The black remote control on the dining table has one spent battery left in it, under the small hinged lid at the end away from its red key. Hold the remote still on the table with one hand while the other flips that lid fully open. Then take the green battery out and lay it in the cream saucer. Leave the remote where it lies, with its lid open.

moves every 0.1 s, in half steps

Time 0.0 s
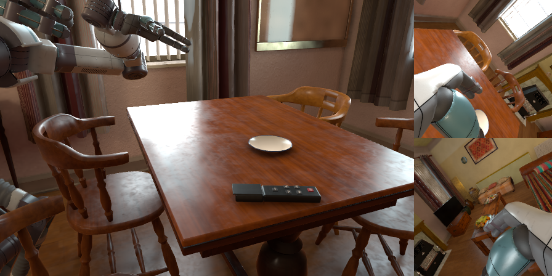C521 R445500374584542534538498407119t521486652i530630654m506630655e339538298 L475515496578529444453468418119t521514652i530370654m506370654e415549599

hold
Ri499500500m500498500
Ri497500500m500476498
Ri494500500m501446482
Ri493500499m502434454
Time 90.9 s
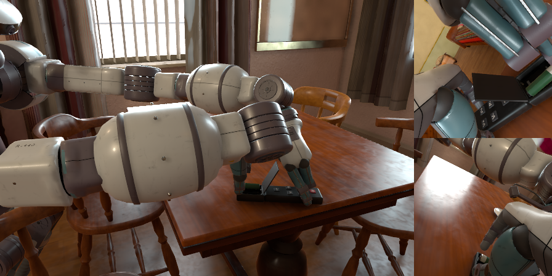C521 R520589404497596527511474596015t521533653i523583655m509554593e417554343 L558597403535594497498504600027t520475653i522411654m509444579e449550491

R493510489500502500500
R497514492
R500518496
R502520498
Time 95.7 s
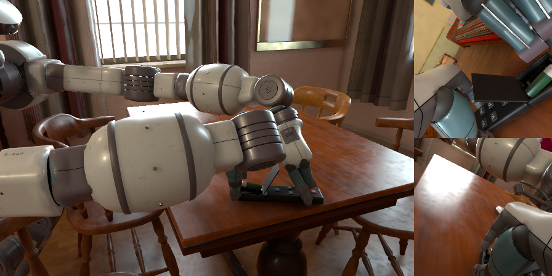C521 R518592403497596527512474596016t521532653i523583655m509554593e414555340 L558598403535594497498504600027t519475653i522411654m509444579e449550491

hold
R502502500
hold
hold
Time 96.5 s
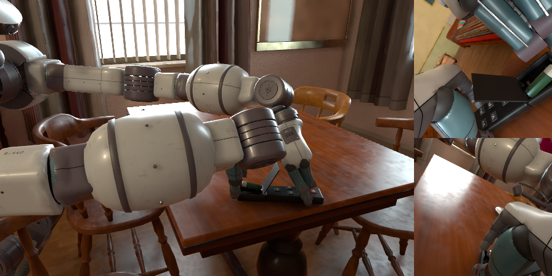C521 R518591403497596527512474596014t521534653i523582655m509554593e414555340 L558598403535594497498504600027t519475653i522411654m509444579e449550491

R506494518502508500500t501500500i500499500
R514500523502510502500t501507498i501493498m500500499
R522502522502510500500t500500501i500499500m499500500 Lt505469492
R530506519502508500500t500501500i500498500
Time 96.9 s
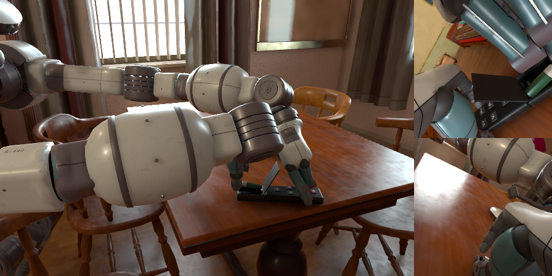C521 R521589407499596528518473595006t522539652i524576654m509554592e415555340 L558598403535594497498504600027t519475653i522411654m509444579e449550491

R531508511t501510497i502490497m500500498
R527510506t500502500i500499500m500501500
R518512500t499498501i499505501
R510516499500502500500m500500502e504500504
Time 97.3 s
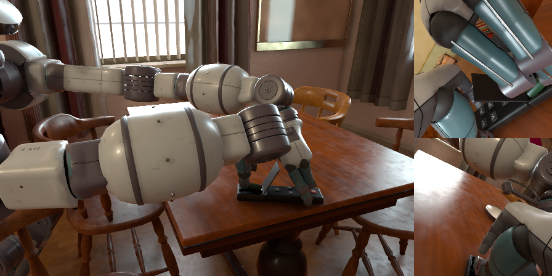C521 R525591409499596528520472594004t522540653i524575654m508555592e418556345 L558598403535594497498504600027t519475653i522411654m509444579e449550491

R506516497t499497501e500500498
R504514500e498500498
R502512498
R502510498
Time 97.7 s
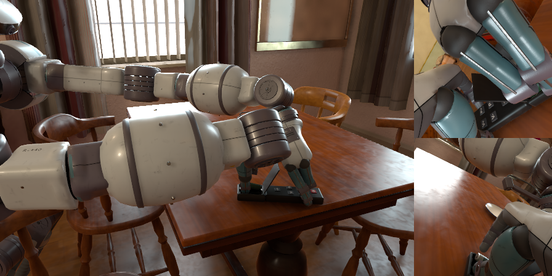C521 R526593409500596528521472594009t521537654i523579655m508554593e418556345 L558598403535594497498504600027t519475653i522411654m509444579e449550491

hold
hold
hold
Rt500505500i500498501
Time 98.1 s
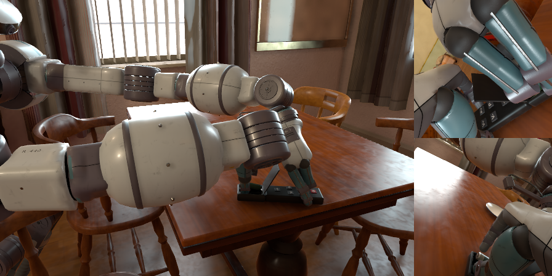C521 R526593409500596528521472594008t521538654i523579655m508554593e417556344 L558598403535594497498504600027t519475653i522411654m509444579e449550491

R502506500500502500500t500507500i500496501
Ri501494500
Rt500501499i501492499
R504504500i501493499
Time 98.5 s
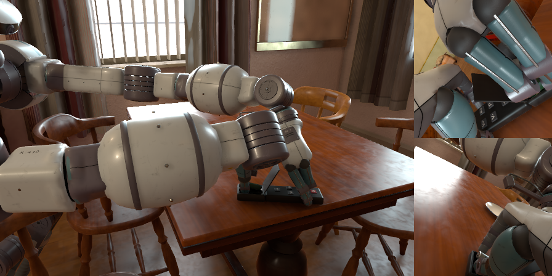C521 R525593409500596528522472594001t521542654i524574655m508554593e417556344 L558598403535594497498504600027t519475653i522411654m509444579e449550491

Rt501505499i501496499m500500499
Rt501511498i501494498m500500497
Rt502515496i502490496m500499496
Rt501514496i501488496m500500496
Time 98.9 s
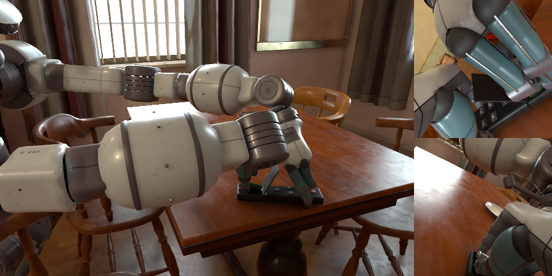C521 R525593409500596528521472594000t521543653i524573655m508554590e417556344 L558598403535594497498504600027t519475653i522411654m509444579e449550491

Ri502488496m500500496
Rm500500496
Rm500500496
R504500500m500500496
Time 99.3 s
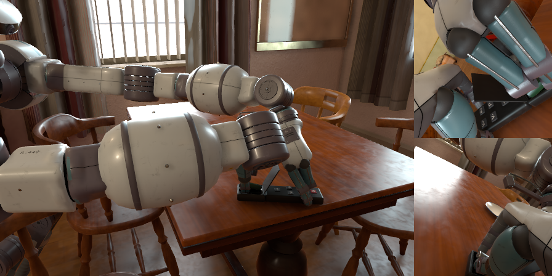C521 R525593409500596528521472594000t521544653i524573655m509554585e417556344 L558598403535594497498504600027t519475653i522411654m509444579e449550491

R504498500
R504496500m500500496
R504498500
R504498500
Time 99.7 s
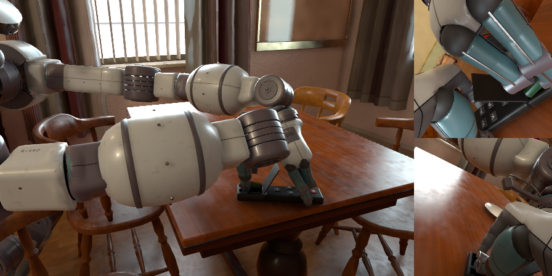C521 R526592409500596528521472594000t521544653i524573655m509554581e417556344 L558598403535594497498504600027t519475653i522411654m509444579e449550491

Rt502513496m500501498
hold
hold
R502498498 L502516500t504476495i503524494
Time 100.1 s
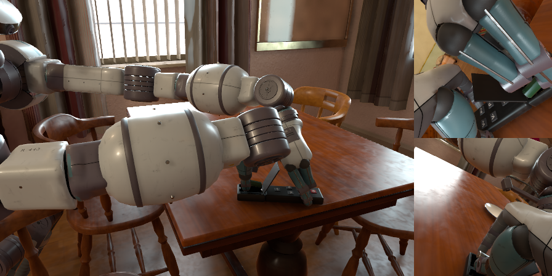C521 R526592409500596528521472594000t521544653i525573655m509555579e417555344 L558598403535594497498504600027t519475653i522411654m509444579e449550491

R500492498 L502512500t501492499i501508499
R500486498 L502510500t500501500i500499500
R496484496 L502508500
R493480495 Lt500501500
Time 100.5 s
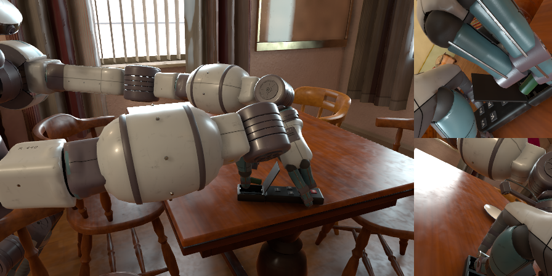C521 R525589408500596528521472594000t521544653i525573655m509555579e417554343 L558598403534594497498503600029t518476653i522409655m509444579e449549490

R489476493 Li500501500
R489476493 Lt501503500i500498500
R489480491e491486485 L502506502t502508500i500494500m500501504
R493490493 Lt503512501i500489500m500500507
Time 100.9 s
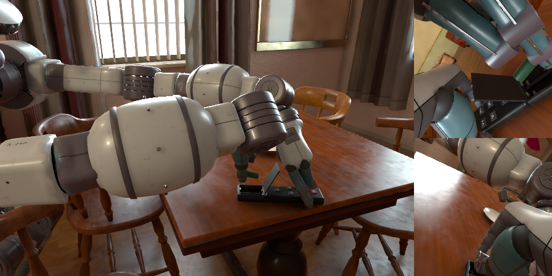C521 R523584407500596528521472594000t521544653i525573655m509555579e415552341 L558598403534594498498503600032t518477652i522406655m509444580e449549490

R498496496 Lt504515501i500490500m500500507
Lt505514501i500495500m500500507
Lt505510500m500501506
Lt506507500m500501505
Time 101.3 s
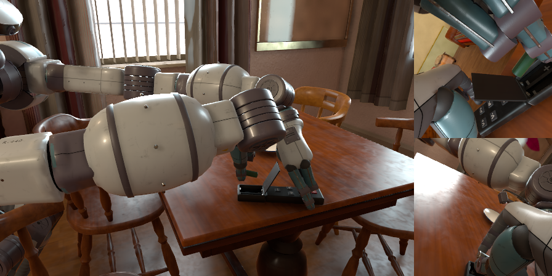C521 R522584406500596528521472594000t521544653i525573655m509555579e415551340 L558598403534594498498503600048t519490653i522397655m509445590e449549490

hold
Lt506503500m500500502
R500500502 Lt506502500
Lt506501501
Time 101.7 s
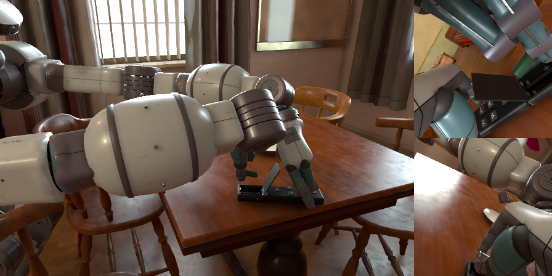C521 R522584406500596528521472594000t521544653i525573655m509555579e415552340 L558598403534594498498503600050t521491653i522397655m509446593e449549490

Lt505500501
Lt506499501
Lt506498500
hold
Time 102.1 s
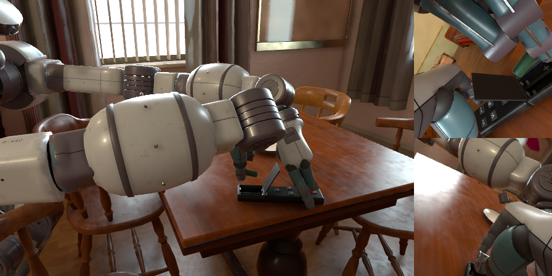C521 R522583407500596528521472594000t521544653i525573655m509555579e415551340 L558597403534594498498502600049t521491653i522397655m509446593e449549490

R500502500 L502496502t506497500
R498500500t503512497m500501500 L502478502
L503454510t504497501
R496496500 L504432524t497498500
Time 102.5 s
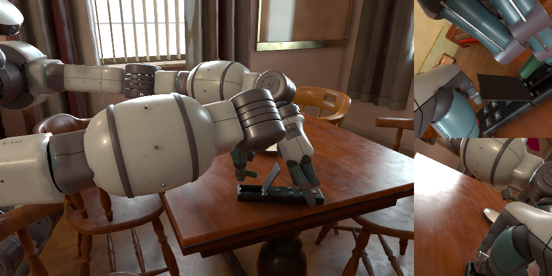C521 R522584407500596528522472594000t522544653i525573655m509556579e414551340 L559594403534594498498503600046t526488653i522397655m509446593e449547491

R494496501 L504426548t496499500
R494498501 L505428570t496500500e513466575
R496500500 L504438590500498500500e515472601
R496498502 L501448600500494500500t499500500e511482617
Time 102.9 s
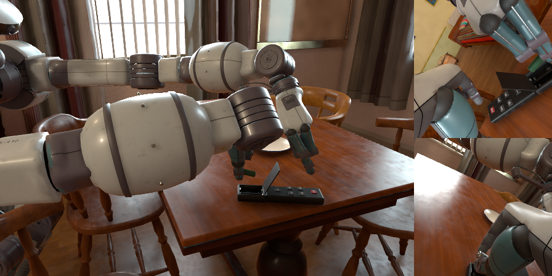C521 R521583407500596528521472594000t522544653i525573655m509556579e414551339 L560579416535594498498503600046t522487654i522397655m509446593e451541505

R496498500 L498460605500492498500e508492626
R496496500 L496468607500490496500e502494626
R499498506 L494474611502488496500e493494623
R502496518500502500500 L494478611502486498500e487492614
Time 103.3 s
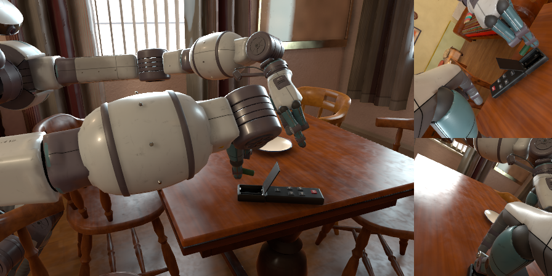C521 R521582407500596528522472594000t522544653i525573655m509556579e413551338 L559572437538593501491503600045t522487654i522397655m509446593e452539530

R505496536498504502500 L494482611500486498500e484494608
R511492549496506502500 L494486611500488496500e482496604
R516492567496508500500 L492490613502488496500e473498603
R522488580496510500500 L493492613502488496500e473498595
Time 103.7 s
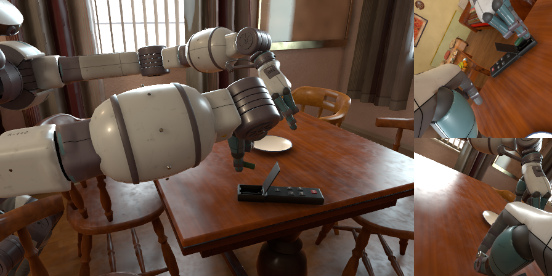C521 R523581416500596527525474593000t522544653i525573655m509556579e416549342 L558569460540591505481502598045t522487654i522397655m509446593e448538552

R527490592494510501500 L492492611502488496500e470498589
R531492600492510501500 L493494613502488496500e470500585
R538496601492512501500 L492496613502488496500e466500584
R539496599494512501500 L490498611502486496500e461502582
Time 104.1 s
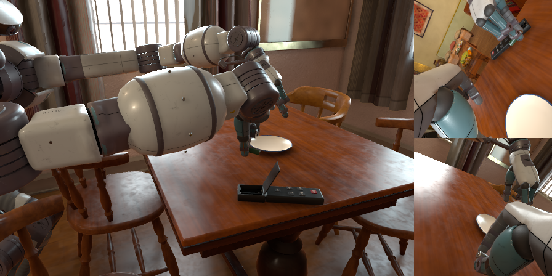C521 R529580435500598522532479592000t522544653i525573655m509556579e424545353 L557568482543590510473502596045t522487654i522397655m509446593e441538570

R540498601494512501500 L490496611502486496500e461502576
R540502601494512499500 L490498611500488496500e461502572
R540504601492512499500 L491500613500488496500e458502570
R541508599492512501500 L488502612502488496500e454504569
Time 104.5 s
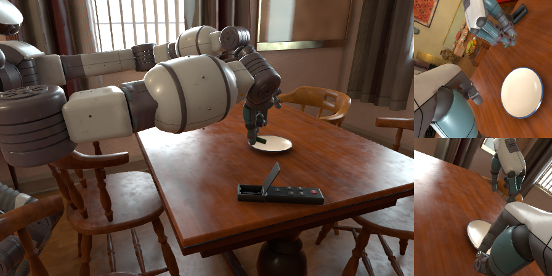C521 R537580455501598517540484590000t522544653i525573655m509556579e432541369 L555567505545588514465503594045t522487654i522397655m509446593e433539585

R541512597494512501500 L490500603502488496500e457504560
R541514591494512499500 L490502591502488498500e462504550
R536520581494512499500 L493502575502490498500e470502539
R531520569494510499500 L495500557502494498500
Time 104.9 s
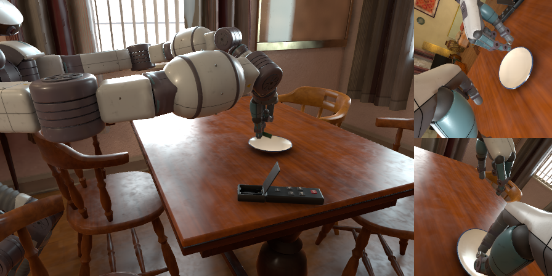C521 R545583473500599513547488588000t522544653i525573655m509556579e438539388 L553567524546587518458503591045t522487654i522397655m509446593e425540596

R523524550496508498500 L496500539500496498500
R515522535498506498500 L498500516500498500500
R510518519
hold
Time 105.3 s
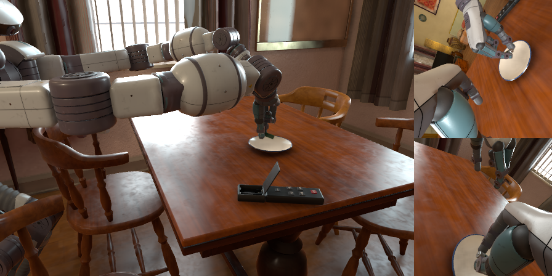C521 R548587481501599511551490586000t522544653i525573655m509556579e439541398 L553567529546587519456504590045t522487654i522397655m509446593e423540598

L500500500
R500498500
hold
R500502502
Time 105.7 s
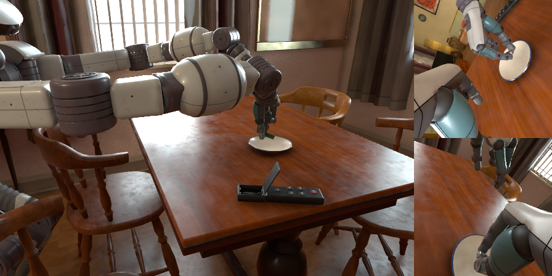C521 R549587481501599511551490586000t522544653i525573655m509556579e439541398 L553567529546587519456503590045t522487654i522397655m509446593e423540598

R502508502
R502516502
R504522502
R504524502
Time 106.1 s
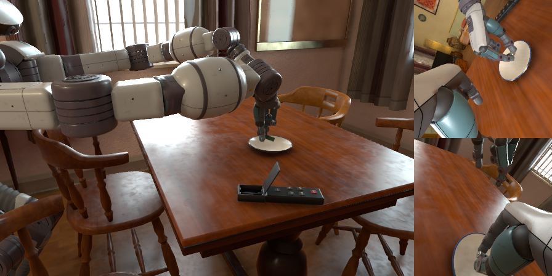C521 R549590481501599511551490586000t522544653i525573655m509556579e440542399 L553567529546587519456503590045t522487654i522397655m509446593e423540598

R504522502
R502518502e503502508
R502512500
R502506500
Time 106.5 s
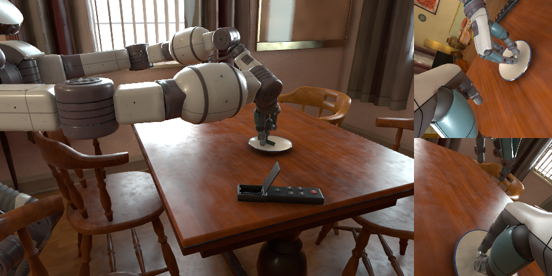C521 R550594482501599511551490586000t522544653i525573655m509556579e440544401 L553567529546587519456503590045t522487654i522397655m509446593e423540598

hold
hold
hold
R500500500
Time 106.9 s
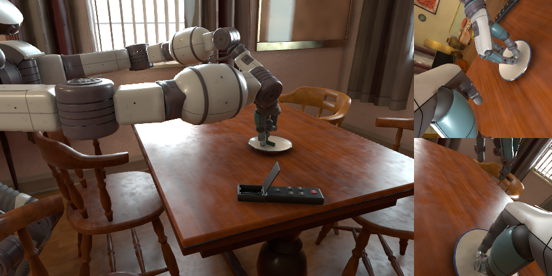C521 R550594482501599511551490586000t522544653i525573655m509556579e440544401 L553567529546587519456503590045t522487654i522397655m509446593e423540598

hold
Rt501506498i500494498
R500502500t499500500i500499500
Rt500499500i500501500
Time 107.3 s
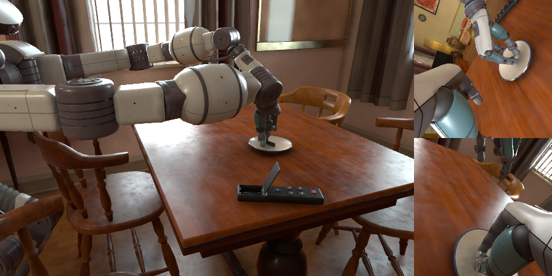C521 R550594482501599511551490586001t521543654i524573655m509556579e440544401 L553567529546587519456503590045t522487654i522397655m509446593e423540598

hold
R500498500t500499500i500501500
hold
R500494500t501495500i500505500m500500501
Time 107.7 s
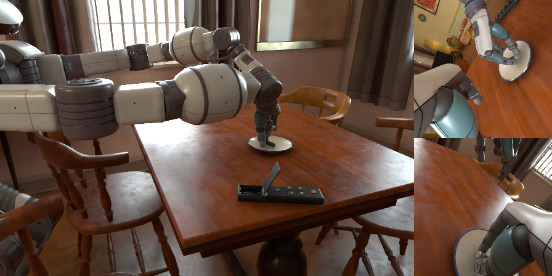C521 R550594482501599511551490586004t521542654i524575655m509556579e440544401 L553567529546587519456503590045t522487654i522397655m509446593e423540598

R500492500t500492499i499508499m500501504
R498482500t500490499i498510499m500498508
R496472498t500491500i499508500m500496507
R490458497i499505500m500499507
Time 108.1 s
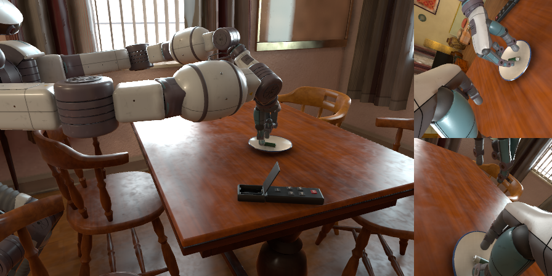C521 R550591482501599511551490586017t521532653i523585655m509554586e440542400 L553567529546587519456503590045t522487654i522397655m509446593e423540598

R481448494m500500506
R469438491m500501504e492460455
R455432488m500500503e488450441
R446436485500500502500
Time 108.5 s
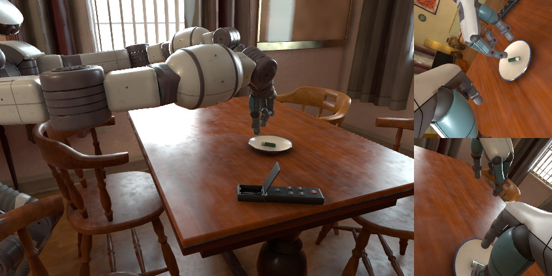C521 R544580480502599511551490586021t521529653i522587655m509554592e438535392 L553567529546587519456503590045t522487654i522397655m509446593e423540598

R446446485
R455460486
R465472489
R477482492
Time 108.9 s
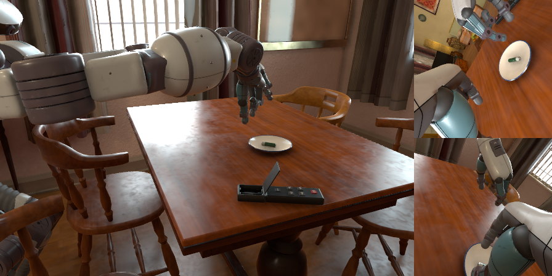C521 R535571477502599511551490586021t522529653i522587655m509554593e434529381 L553567529546587519456503590045t522487654i522397655m509446593e423540598

hold
R496498500
hold
hold
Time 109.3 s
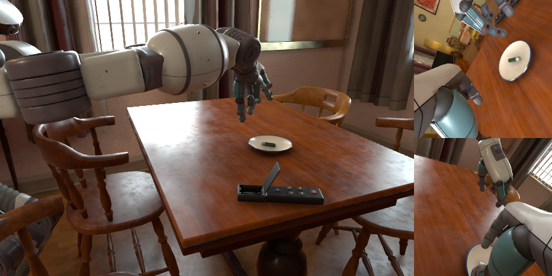C521 R533569477501599511551490586021t522529653i522587655m509554593e434528379 L553567529546587519456503590045t522487654i522397655m509446593e423540598

hold
R500500500
L500500500
R500498500
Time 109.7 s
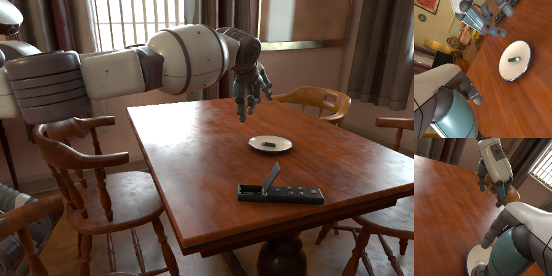C521 R533569477501599511551490586021t522529653i522587655m509554593e434528379 L553567529546587519456503590045t522487654i522397655m509446593e423540598

hold
hold
hold
hold
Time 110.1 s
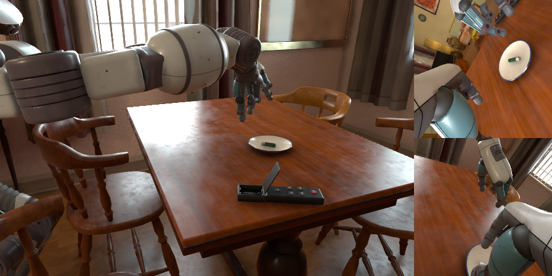C521 R533569477501599511551490586021t522529653i522587655m509554593e434528379 L553567529546587519456503590045t522487654i522397655m509446593e423540598

hold
hold
hold
hold
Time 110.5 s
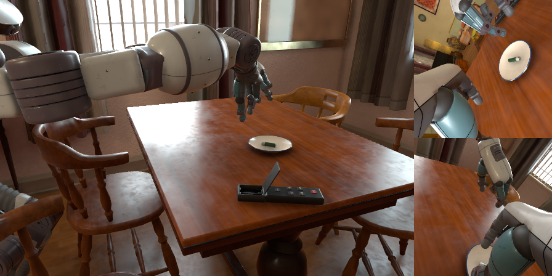C521 R533569477501599511551490586021t522529653i522587655m509554593e434528379 L553567529546587519456503590045t522487654i522397655m509446593e423540598

hold
hold
hold
hold
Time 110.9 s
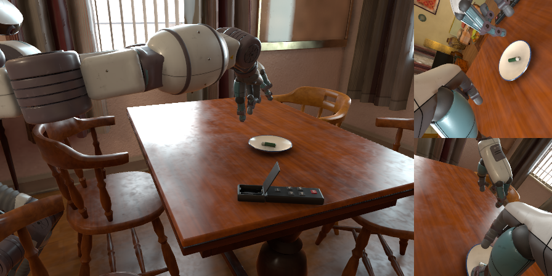C521 R533569477501599511551490586021t522529653i522587655m509554593e434528379 L553567529546587519456503590045t522487654i522397655m509446593e423540598

hold
hold
hold
hold
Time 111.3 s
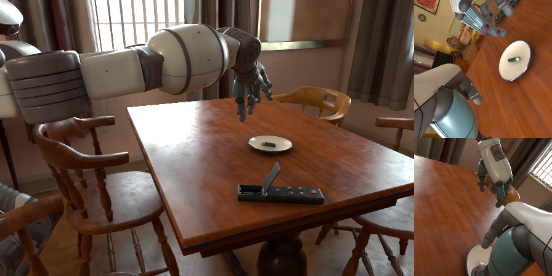C521 R533569477501599511551490586021t522529653i522587655m509554593e434528379 L553567529546587519456503590045t522487654i522397655m509446593e423540598

done
